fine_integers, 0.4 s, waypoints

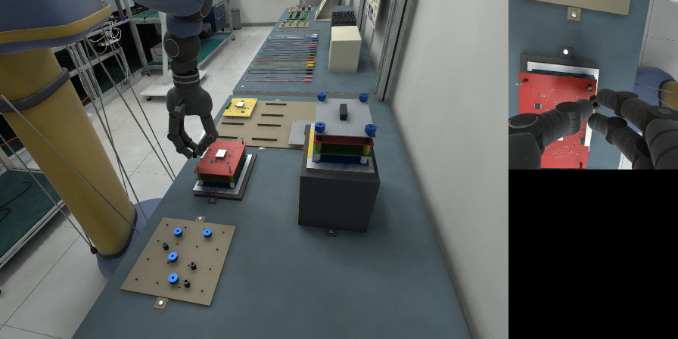R 442 -393 126, -10 -1 -100, -96 25 9, 0, tips 0 -12 176, 15 13 179, -15 4 176. Base. Camera 569 -1029 538, 3 78 -62, 99 -10 -7
44244,-39320,12559,18705,-24152,-732,0,0,-1176,17593,1517,1298,17863,-1517,448,17574,0,0,0

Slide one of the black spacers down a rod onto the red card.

44384,-39937,11959,18805,-24191,-660,0,0,-768,17392,1517,308,17469,-1517,498,17583,7,0,3
